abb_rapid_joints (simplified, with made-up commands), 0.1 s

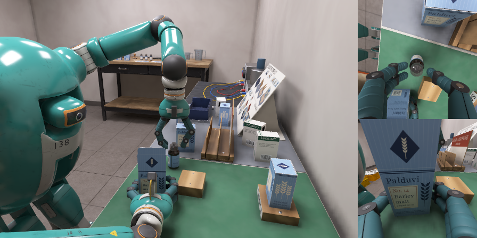R joints 67 63 -72 90 -11 55 158, 443 -75 41, -17 97 -18, 98 18 2, 64, tips 0 -55 147, 12 26 150, -12 26 150. L joints 123 51 -102 106 -73 68 86, 452 80 86, 1 0 -100, 98 21 1, 38, tips 0 28 146, 12 -27 146, -12 -27 146. Torso joints 446. Base. Camera 599 -563 411, -19 92 -35, 98 21 1
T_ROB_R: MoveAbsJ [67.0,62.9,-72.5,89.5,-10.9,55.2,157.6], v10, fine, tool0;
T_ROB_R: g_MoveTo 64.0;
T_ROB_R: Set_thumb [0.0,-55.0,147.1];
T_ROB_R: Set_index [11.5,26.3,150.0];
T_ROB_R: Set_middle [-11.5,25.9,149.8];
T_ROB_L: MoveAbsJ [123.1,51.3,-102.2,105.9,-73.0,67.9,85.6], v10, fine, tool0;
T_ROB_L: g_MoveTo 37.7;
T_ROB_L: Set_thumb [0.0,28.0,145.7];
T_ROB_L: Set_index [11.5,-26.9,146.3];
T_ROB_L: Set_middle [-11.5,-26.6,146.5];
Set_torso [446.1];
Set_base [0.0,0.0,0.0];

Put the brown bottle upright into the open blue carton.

T_ROB_R: g_MoveTo 49.1;
T_ROB_R: Set_thumb [0.0,-47.0,147.9];
T_ROB_R: Set_index [11.5,20.6,149.1];
T_ROB_R: Set_middle [-11.5,18.7,148.0];
T_ROB_L: g_MoveTo 28.4;
T_ROB_L: Set_thumb [0.0,19.0,145.7];
T_ROB_L: Set_index [11.5,-18.9,146.3];
T_ROB_L: Set_middle [-11.5,-18.6,146.5];
Set_base [0.0,0.1,0.0];
